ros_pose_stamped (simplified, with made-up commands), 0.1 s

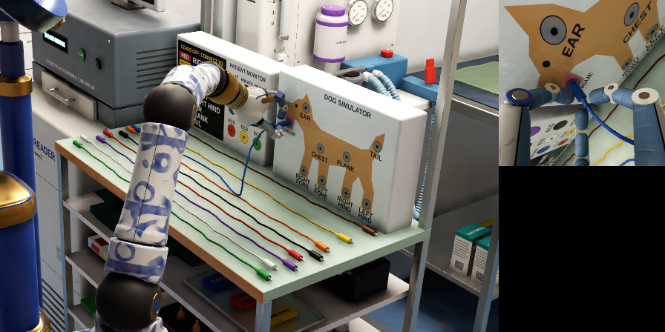R 648 327 151, 82 0 -58, -58 -1 -82, 22, tips 0 -19 133, 17 9 133, -16 9 132. Base. Camera -536 -1068 842, 57 72 -40, 80 -60 5
pose: {position: {x: 0.6478, y: 0.3270, z: 0.1512}, orientation: {x: -0.630, y: 0.625, z: -0.326, w: 0.324}}
gripper: {position: 0.0221}
thumb: {thumb_x: 0.0000, thumb_y: -0.0192, thumb_z: 0.1329}
index: {index_x: 0.0168, index_y: 0.0095, index_z: 0.1326}
middle: {middle_x: -0.0162, middle_y: 0.0092, middle_z: 0.1323}
base: {forward: 0.0000, left: 0.0000, turn_left: 0.000}

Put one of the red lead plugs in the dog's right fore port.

pose: {position: {x: 0.6406, y: 0.3266, z: 0.1539}, orientation: {x: -0.630, y: 0.625, z: -0.326, w: 0.324}}
gripper: {position: 0.0220}
thumb: {thumb_x: 0.0000, thumb_y: -0.0193, thumb_z: 0.1330}
index: {index_x: 0.0163, index_y: 0.0098, index_z: 0.1328}
middle: {middle_x: -0.0168, middle_y: 0.0095, middle_z: 0.1328}
